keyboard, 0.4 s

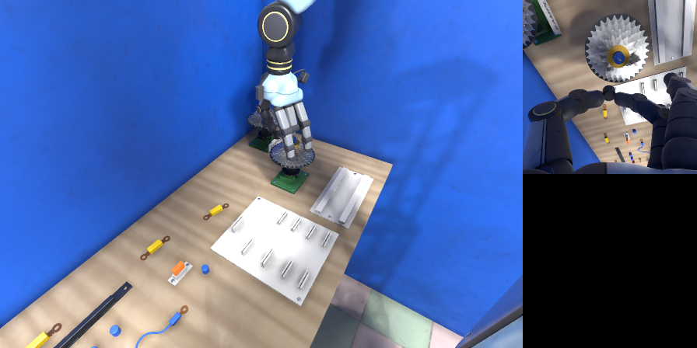R 38 404 634, -1 100 1, 59 1 -81, 14, tips 0 -21 158, 30 94 177, 0 17 160, -30 95 177. Camera 597, -1 66 75, 100 1 0

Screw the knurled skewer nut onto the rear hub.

> d40 r2 w17 x14
